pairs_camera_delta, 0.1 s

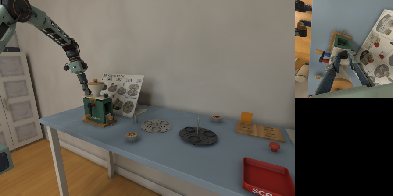R -372 -46 951, 28 93 25, -4 -25 97, 25. Base. Camera 373, -2 -97 -25

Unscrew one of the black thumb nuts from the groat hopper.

position x=+1 y=+0 z=-3 rotation rx=-0.4 ry=-16.5 rz=-4.2 grip=-5 | base forward=+0 left=+0 turn_left=+0.0
